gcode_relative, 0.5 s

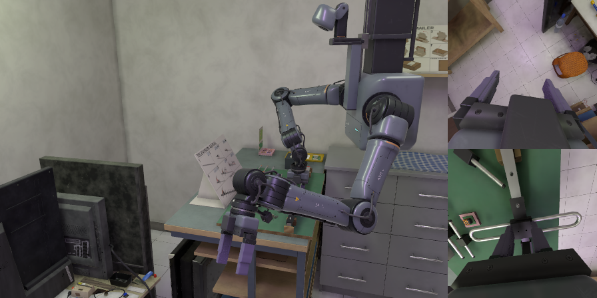R 267 -178 78, 0 0 -100, -97 25 0, 36. L 525 622 243, 21 42 -88, 53 -81 -26, 94. Base. Camera 473 1399 769, 8 -96 -28, -100 -8 -2

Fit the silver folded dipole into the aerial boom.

T1 G91 G1 X-0.2 Y-0.3 Z0.0 A0.1 B0.1 C-0.1 S48.5
